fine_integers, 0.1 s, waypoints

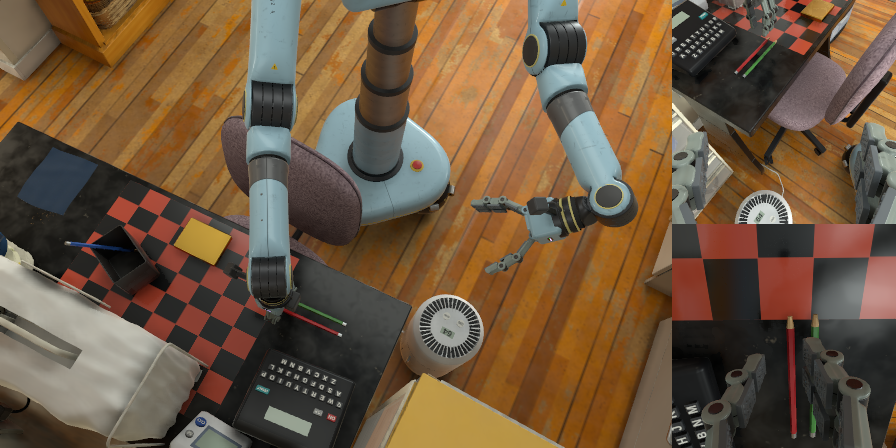R 570 -429 54, -2 -2 -100, -76 65 0, 32. L 587 -31 218, -17 -80 -57, -98 21 0, 104. Camera 851 -388 1153, -36 10 -93, 27 96 0
56968,-42949,5393,13126,-28272,181,3160,58745,-3071,21828,14384,-17802,7481,10400

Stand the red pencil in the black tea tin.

57017,-42839,5268,13159,-28373,142,3159,58773,-3075,21868,14315,-17889,7466,10400
